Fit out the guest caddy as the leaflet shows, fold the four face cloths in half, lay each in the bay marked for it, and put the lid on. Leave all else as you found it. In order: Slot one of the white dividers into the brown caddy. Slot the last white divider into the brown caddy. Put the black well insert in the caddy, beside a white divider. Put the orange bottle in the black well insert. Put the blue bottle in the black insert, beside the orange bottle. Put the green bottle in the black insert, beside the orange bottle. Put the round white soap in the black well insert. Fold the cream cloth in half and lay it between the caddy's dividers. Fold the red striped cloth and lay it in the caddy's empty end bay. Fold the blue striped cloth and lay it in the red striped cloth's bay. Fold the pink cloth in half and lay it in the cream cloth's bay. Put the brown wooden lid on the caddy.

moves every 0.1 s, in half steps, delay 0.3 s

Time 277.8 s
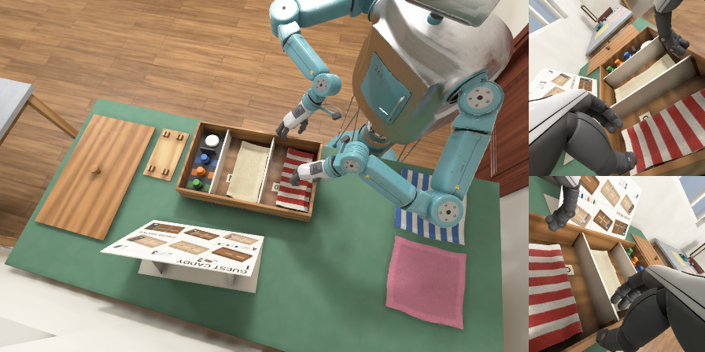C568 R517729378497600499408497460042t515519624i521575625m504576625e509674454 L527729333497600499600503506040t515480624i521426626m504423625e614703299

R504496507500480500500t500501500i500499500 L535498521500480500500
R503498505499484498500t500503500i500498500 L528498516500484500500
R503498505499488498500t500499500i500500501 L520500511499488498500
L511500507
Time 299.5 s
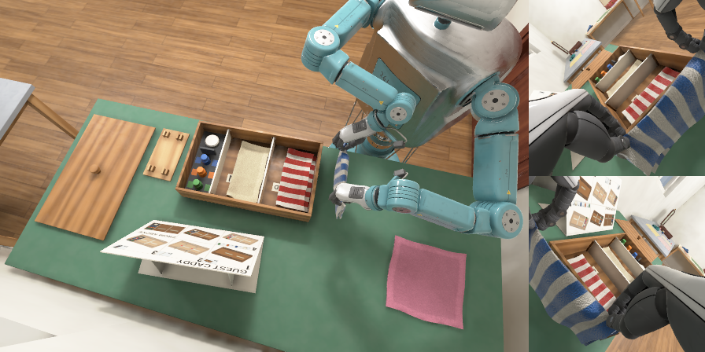C568 R557718357498600500400498499000t512542623i517555624m504558625e534661406 L550718312498600501594502466000t517458623i518441625m504447624e642694289

hold
hold
hold
hold
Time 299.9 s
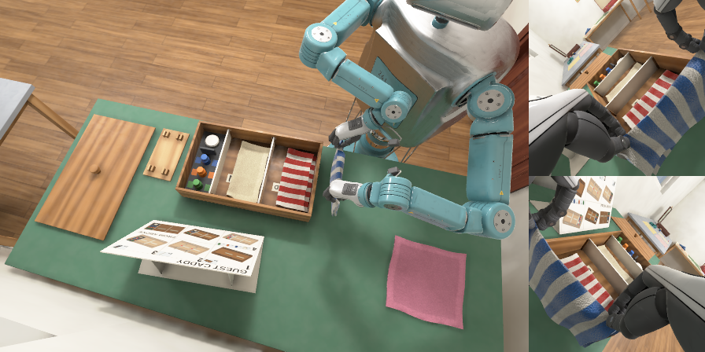C568 R556718358497600500400497501000t512542623i517555624m504558625e532661409 L547718313497600501594503465000t517458623i518441625m504447624e636694289

hold
hold
hold
hold
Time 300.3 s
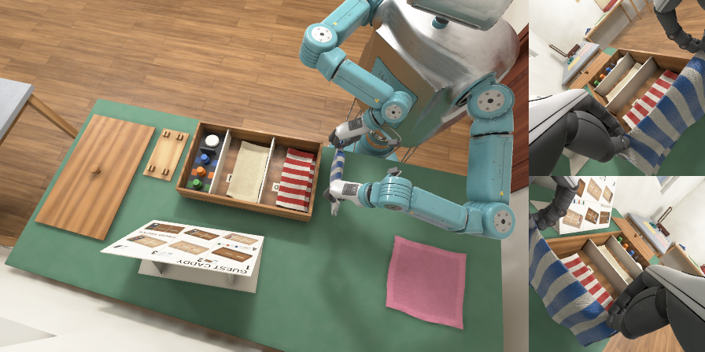C568 R555718358497600500400497501000t512542623i517555624m504558625e532661409 L547718313497600501594503465000t517458623i518441625m504447624e637694289

hold
hold
hold
hold
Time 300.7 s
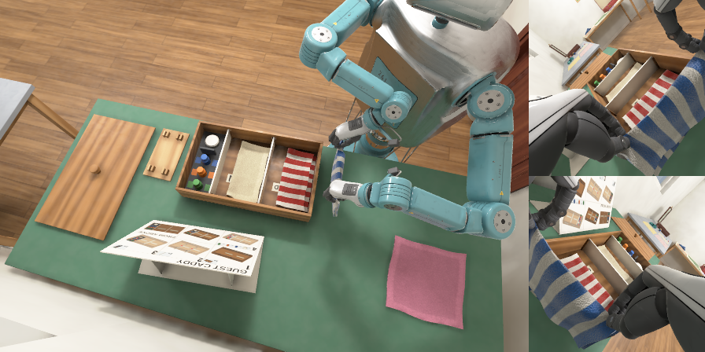C568 R555718358497600500400497501000t512542623i517555624m504558625e532661409 L547718313497600501594503465000t517458623i518441625m504447624e636694289

hold
hold
hold
hold
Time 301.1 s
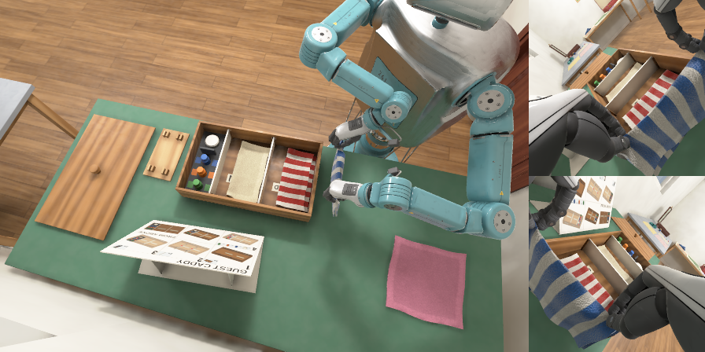C568 R555718358497600500400497501000t512542623i517555624m504558625e532661409 L547718313497600501594503465000t517458623i518441625m504447624e636694289

hold
hold
hold
hold
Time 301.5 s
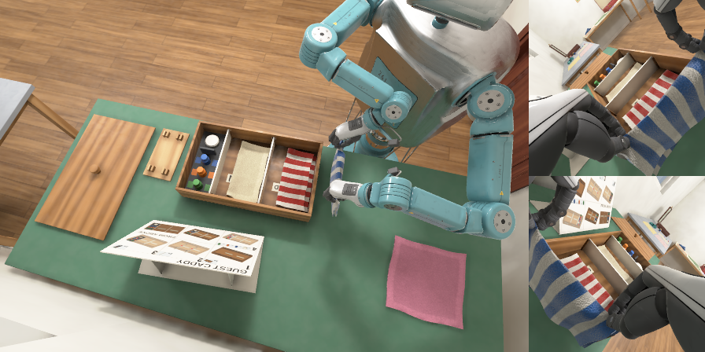C568 R555718358497600500400497501000t512542623i517555624m504558625e532661409 L547718313497600501594503465000t517458623i518441625m504447624e636694289

R495502503 L495502503
R490504503 L489504504
R485504506 L482504506
R482506508501502502500 L479504508
R477506509 L477506509501502502500
R474508511 L474508511
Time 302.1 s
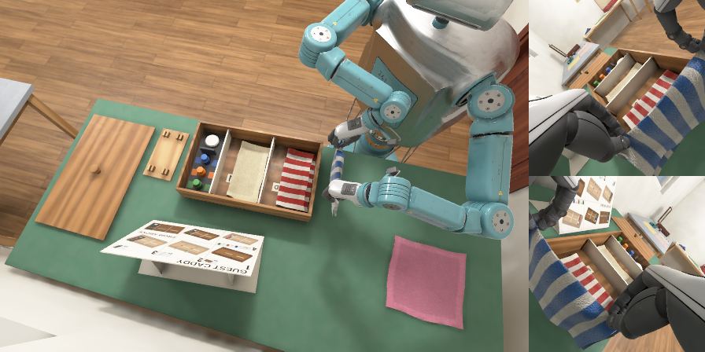C568 R555718359497600500400497501000t512542623i517555624m504558625e531662410 L546718314497600501594503465000t517458623i518441625m504447624e635694289

R470508513500502500500 L469510511
R469510514 L464510514499502503500
R466510513499502503500 L462510515
R466512513 L462510515
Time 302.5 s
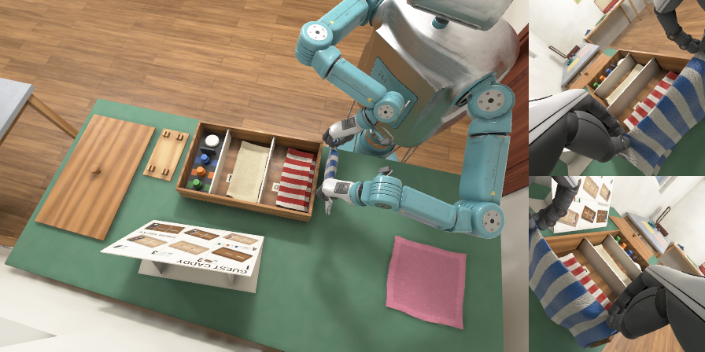C568 R550720360497600500400496502000t512542623i517555624m504558625e528662412 L541720315497600502593503464000t517458623i518441625m504447624e631695291

R466512513501502502500 L463512512501502502500
R466514513501502502500 L463512512
R466516513499502503500e488484519 L463516512500502504500
R466518513500502504500e492478514 L465518511500500504500
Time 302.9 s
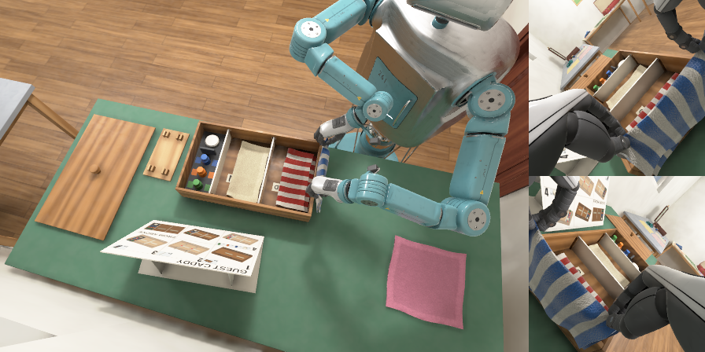C568 R543722363495600500400495503000t512542623i517555624m504558625e525663416 L534722318496600502593504463000t517458623i518441625m504447624e624697293

R467518510501500506500e494484510 L467520507501500506500
R467522507501500506500 L467522507504500507500
R467522507500500507500 L467524507503500505500
R470524508500500507500 L469524506501500506500
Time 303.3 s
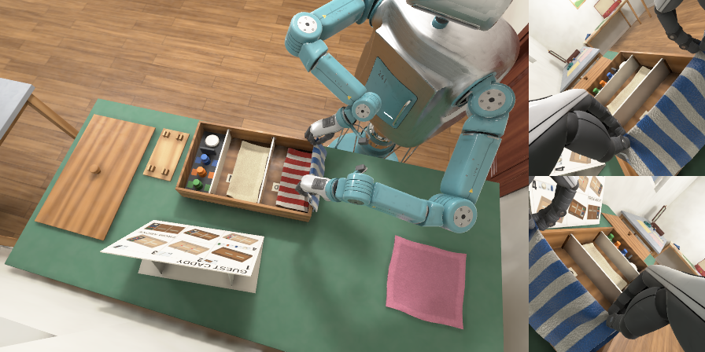C568 R536725365493600500400493504000t512542623i517555624m504558625e522661420 L526725321494600502592506462000t517458623i518441626m504447624e617699296

R472524507500500507500 L471524505501500506500
R473524506 L473526506501500506500
R475526505500500504500 L475526505502500508500
R476528507501500506500m500489495 L477528504
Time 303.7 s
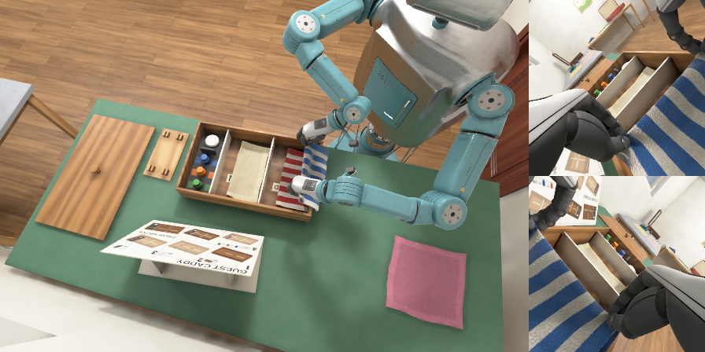C568 R529730367489599501401489504000t512542623i517555624m504558625e520662422 L519730322490599504592511462000t517458623i518441626m504446624e614702299

R480528505500500507500 L480528505503500505500
R480528505500500507500 L480528505503500505500
R481528504501500506500 L481528504502498508500
R481528504501500506500 L481528504501498506500
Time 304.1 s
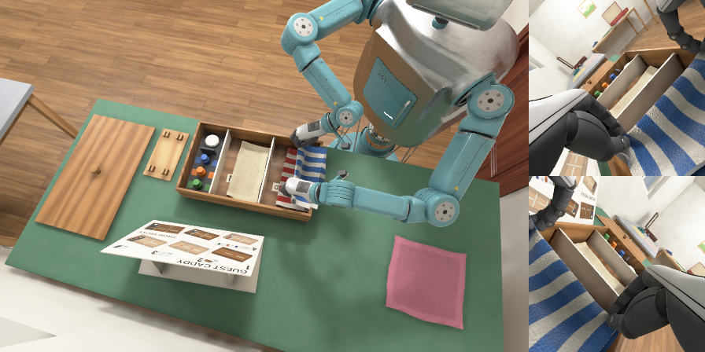C568 R523735368485599501401485504000t512542623i517555624m504558625e519664423 L514735323486599506591515462000t517458623i518441626m504446624e611705302

R484526505499500505500 L483526503501500506500
R484526505499500505500 L483524503501500506500
R484524505500500504500 L484524505
R486524504 L486526504501500502500
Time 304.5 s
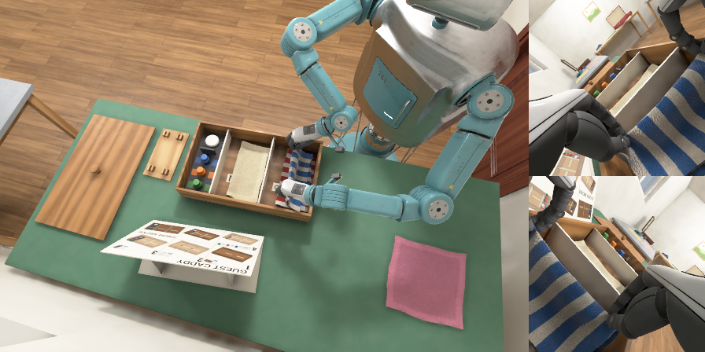C568 R519741369480598501402480504000t512542623i517555624m503557625e519668423 L510741324482598507591520463000t517458623i518441626m504446624e610708305

R486524504499500503500 L486524504502500503500
R484524505499500503500 L486524504
R486522504 L485522502
R488522503501500502500 L486522504501500502500
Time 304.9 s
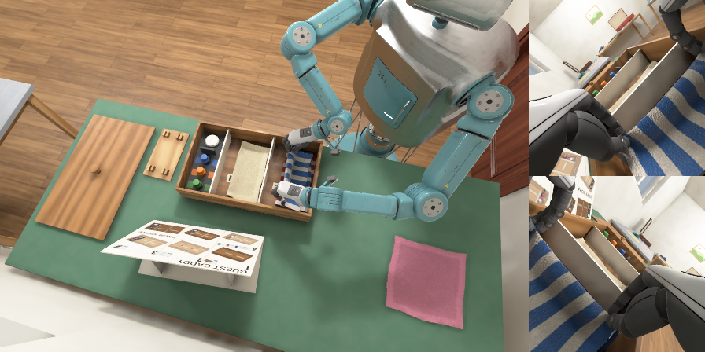C568 R516746370478597501403478504000t512542623i517555624m503557625e519671424 L506746325479597508590522463000t517458623i518441626m504446624e608710307

R489520502 L488518503
R489516502499500503500 L491516501499500503500
R492514502499500503500 L491514501
R492514502e499518505 L492514502501500502500
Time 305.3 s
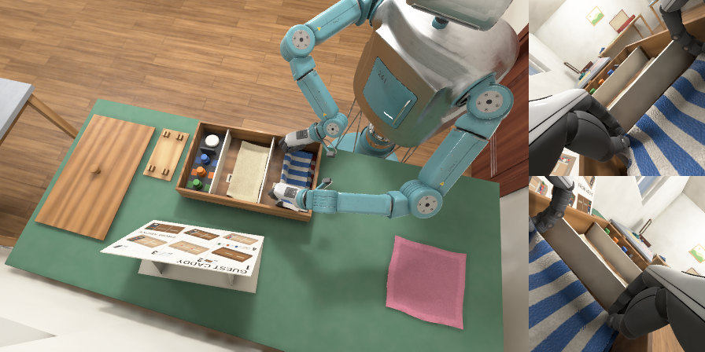C568 R513751371476597501403476504000t512542623i517555624m503557625e519674424 L503751326478597509590524463000t517458623i518441626m504446624e606712310

R494510501 L494512501
R494508501 L496508500
R498504501501500502500
hold
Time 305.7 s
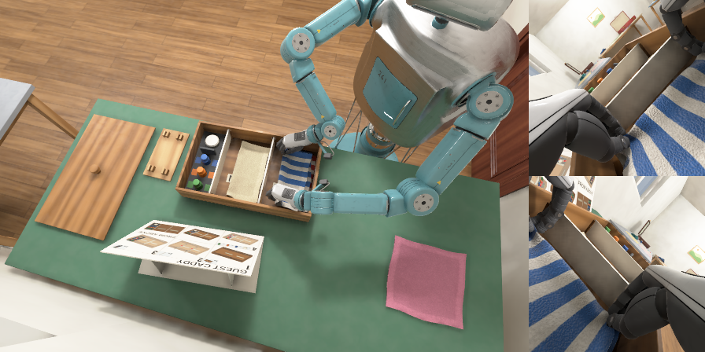C568 R511754371475597501403475504000t512542623i517555624m503558625e519677425 L501754326476597509590525463000t517458623i518441626m504446624e604713312

R500500500
hold
hold
R500494500t506522490i503485494m502492496 Lt501479490i502520492m500505498
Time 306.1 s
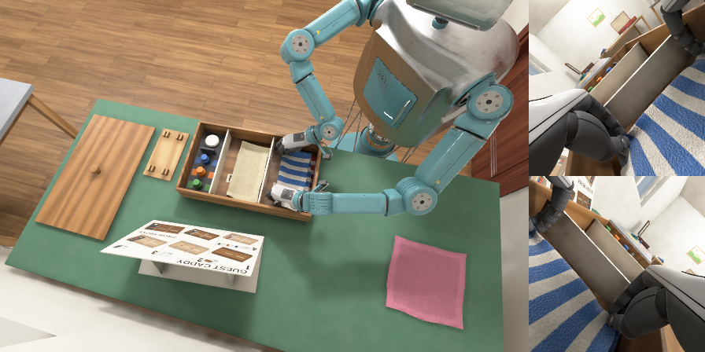C568 R510755371474597501404474504000t512542623i517555624m503558625e519678425 L501755326476597510590526464000t517458623i518441626m504446624e604713312

R500488500t504508496i503494497m501498498 L500500500t500493497i502511496m500498500
R500490500t503491500i503506500m501506499 Lt498509501i502497499m500490501
Rt502486501i502511501m500509500 Lt497515501i501493499m500488501
Rt502484502i502512502m500509501 Lt497516502i501491500m500488501
Rt500490502i501508501m500505501 Lt498512501m500494501
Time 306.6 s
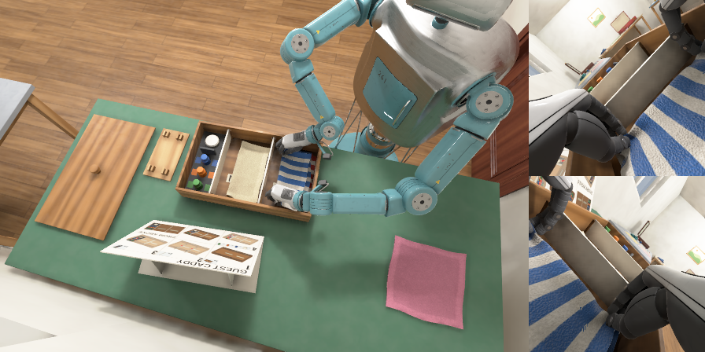C568 R510754371474597501404474504000t513542623i519555624m504558625e519677425 L501755326476597510590526464000t518458623i520441626m504446624e604713312

Rt500496501i501502500m500501500 Lt499508500i500498500m500498500
Lm500501500
Rt500501500i500499500 L500500500t499504500i500501500
hold
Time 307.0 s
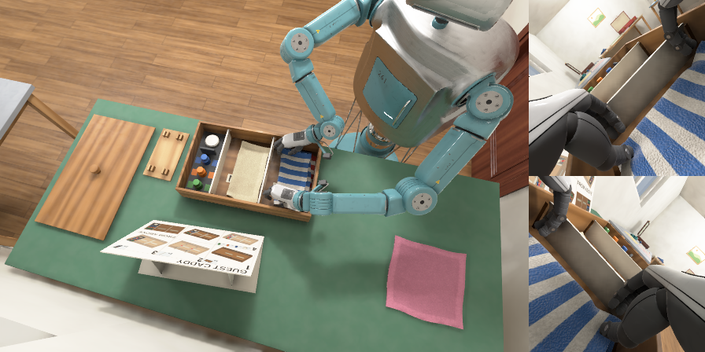C568 R510753371474597501404474504025t515527624i521567626m504567625e518677425 L500755326476597510590526464024t515472624i521433625m504433625e604713312

Lt500502501
Lt500501501
Lt500500501
Lt500499501
hold
Lt500499500
Lt500499500
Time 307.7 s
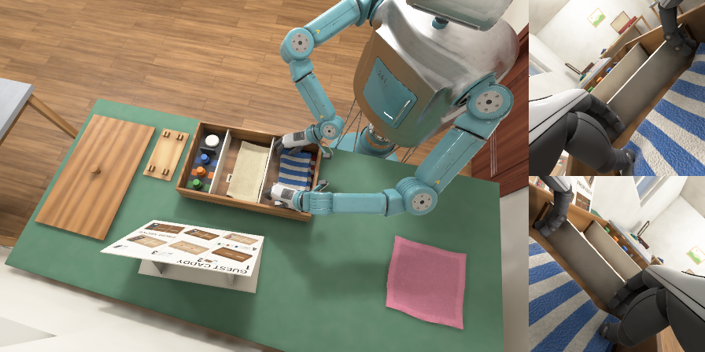C568 R510753371474597501404474504024t515527625i521566625m504566625e519677425 L500755326476597510590526464026t515475625i521434625m504434625e604713312

Lt500501499i500498500m500498500
L503500501
L504498502t500504499i500496500m500496500
L506498503
L506500503t500506500i500496500m500496500
L506500503t501505500
hold
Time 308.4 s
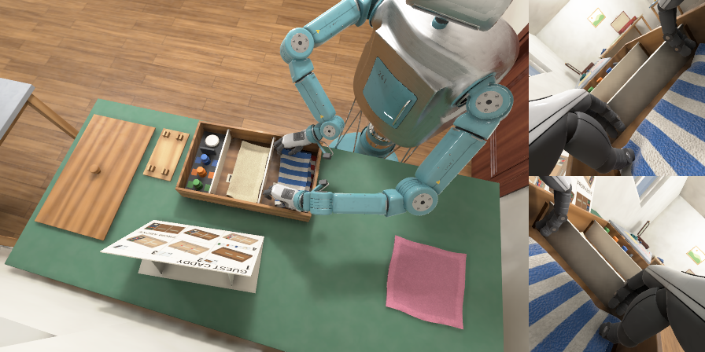C568 R510753371474597501404474504024t515527625i521566625m504566625e519677425 L501755326476597510590526464028t515475624i521432625m504432625e604713312

Lt501503500
hold
Lt500501501
hold
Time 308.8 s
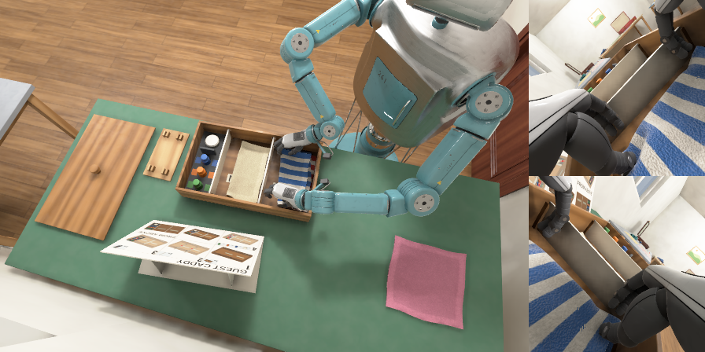C568 R510753371474597501404474504024t515527625i521566625m504566625e519677425 L502754327476597510590526464037t515480624i521428625m504428625e605713312

hold
R500494500 L502494499
R500490500 L502490499t500499500
R500484500 L500484500
R500480500 L500480500
R500474500 L500472500t500499500
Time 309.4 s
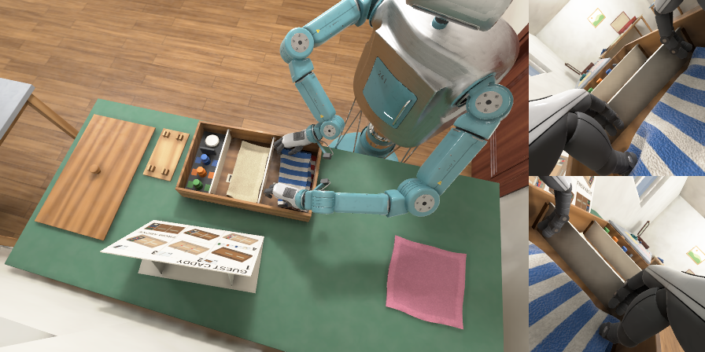C568 R510753371474597501404474504024t515527625i521566625m504566625e518677425 L502754327476597510590526464038t515480625i521428625m504428625e606713312

R503466501499500498500 L500464500
R503458501499498494500 L502456499497500495500
R502454499499498487500 L502452499496498489500
R499452498500496484500e488460523 L501450497494496485500
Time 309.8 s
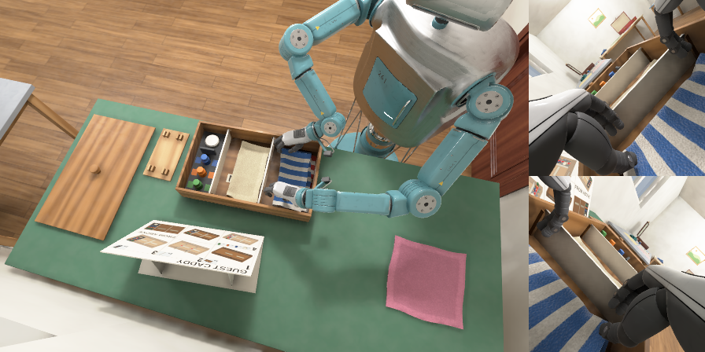C568 R510748371474597501403474504024t515527625i521566625m504566625e518675426 L502749327476597510589526464037t515480625i521428625m504428625e606712310

R495452499500494484500t500499500i500501500m500501500 L501450495494494485500
R484456493501488486500 L501454490496488486500
R474466487501480486500t500497500i500502500m500502500 L501464486497480488500i500499500m500499500
R463474480501476486500t500498500i500502500 L500472479497476488500
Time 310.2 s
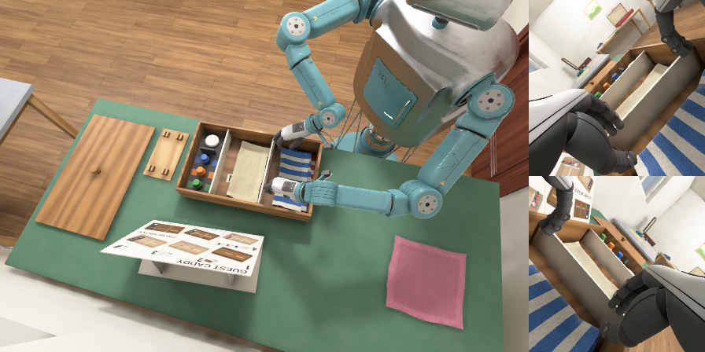C568 R511738371483598500402483502024t515527625i521566625m504566625e515668430 L503739326483598506592517465036t515479625i521428625m504428625e603707308

R457480478500474488500t500498500i500502500m500502500 L499478475497474488500t500501500
R454484476501472490500t500498500i500502500m500502500 L499482475497472490500e490476494
R454488476500472493500t500498500i500502500m500502500 L499488475498472492500
R454490473500470496500t500497500i500502500m500502500 L500490477499470494500
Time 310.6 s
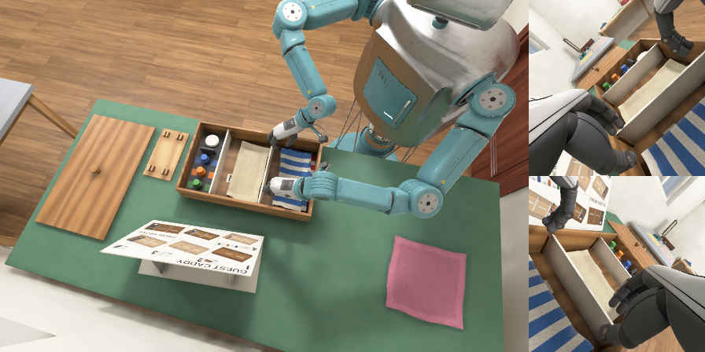C568 R505732368493600500401493488028t515525625i521568625m504568625e513663437 L503732322492600502597508478037t515479625i521427625m504427625e600701307

R453494471499470498500i500502500m500502500e497496511 L500494477499470498500i500499500m500499500
R454496469499470498500t500497500i500502500m500503500 L500496479500470500500
R454496469498470501500i500502500 L500498479500470500500
R455498466498470501500i500502500 L501496481500470500500
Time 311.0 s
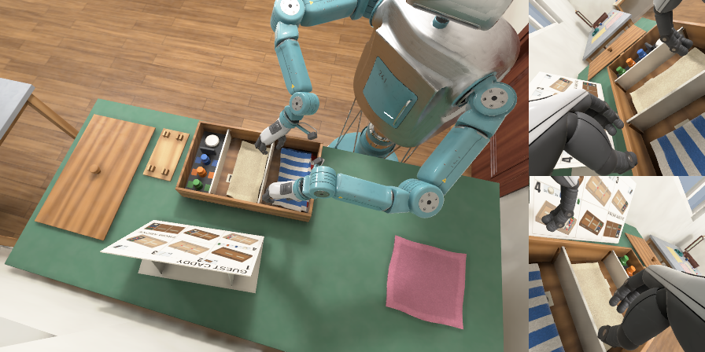C568 R496729362498600499406498467033t515523625i521571625m504571625e511662441 L504729317497600500600503499038t515480625i521427625m504427625e599698306

R455498466498470501500t500498500i500502500m500501500 L499496482500472500500t500501500
R461496469498474501500t500499500m500501500 L500498484500474500500
R466496473498478501500t500499500 L499498487500478500500
R472498479500482500500 L499498491500482500500
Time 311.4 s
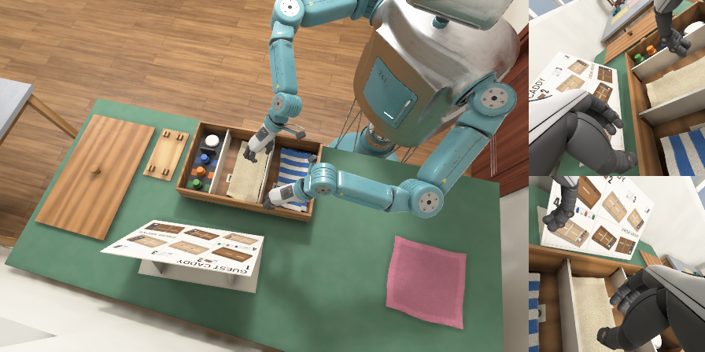C568 R487729355498600499415498448038t515521624i521573625m504573625e511662441 L504729313497600500598503520039t515480625i521426625m504426625e599698306

R479500484500486500500 L499498494500486500500
R490500490
R496500498498498501500
hold
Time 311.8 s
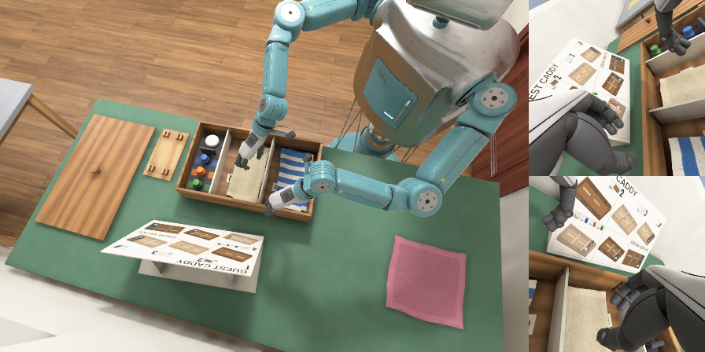C568 R480728350499600498424498435039t515520624i521574625m504574625e512665438 L504728310497600500594503535040t515481625i521426625m504426625e598698307

hold
hold
hold
hold
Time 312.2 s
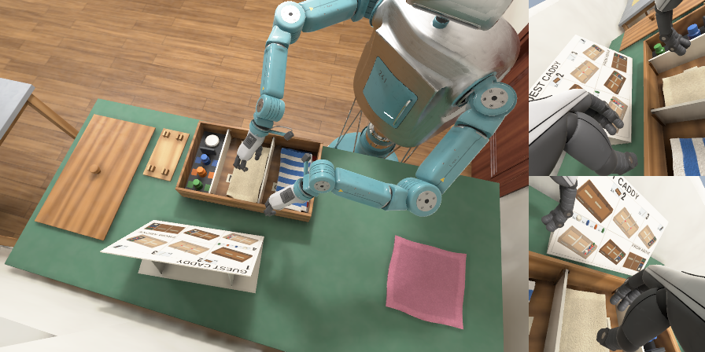C568 R479728350498600498425497434039t515520624i521574625m504574625e512666438 L504728310497600500593503536040t515481625i521426625m504426625e598698307

R502500499
hold
R502502499
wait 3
B499501503
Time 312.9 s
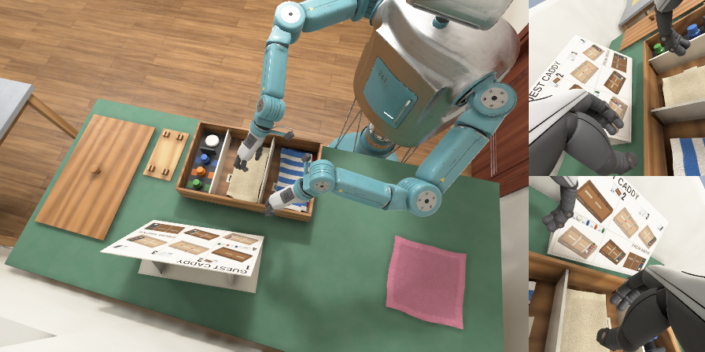C568 R479728349498600498425497434039t515520624i521574625m504574625e512666437 L504728310497600500593503536040t515481625i521426625m504426625e598698307

B498504511
R502498499 B496508523
B494512535
B491516547
B489519556
